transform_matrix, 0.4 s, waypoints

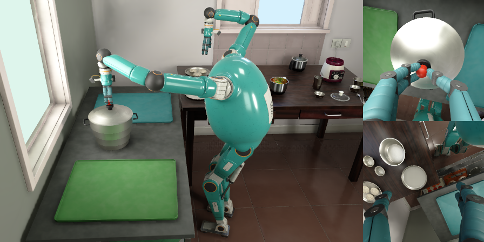R 244 -365 331, 0 0 -100, 0 100 0, 126, tips 0 -75 146, 12 74 147, -12 74 147. L 580 391 254, -7 9 -99, 44 -89 -11, 10, tips 0 13 145, 12 -14 146, -12 -15 146. Base. Camera -225 1762 1046, 25 -83 -51, -95 -30 2
right matrix: -1.000 0.000 0.001 0.244 0.000 1.000 0.001 -0.365 -0.001 0.001 -1.000 0.331; gripper: 0.126; thumb: 0.000 -0.075 0.146; index: 0.012 0.074 0.147; middle: -0.012 0.074 0.147
left matrix: 0.894 0.444 -0.066 0.580 0.448 -0.889 0.091 0.391 -0.018 -0.111 -0.994 0.254; gripper: 0.010; thumb: 0.000 0.013 0.145; index: 0.012 -0.014 0.146; middle: -0.012 -0.015 0.146
base: 0.000 0.000 0.000

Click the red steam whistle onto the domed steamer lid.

right matrix: -1.000 0.000 0.000 0.245 0.000 1.000 0.000 -0.365 0.000 0.000 -1.000 0.331
left matrix: 0.894 0.443 -0.067 0.580 0.448 -0.889 0.091 0.392 -0.020 -0.112 -0.994 0.240; gripper: 0.000; thumb: 0.000 -0.012 0.132; index: 0.012 0.007 0.136; middle: -0.012 0.009 0.135
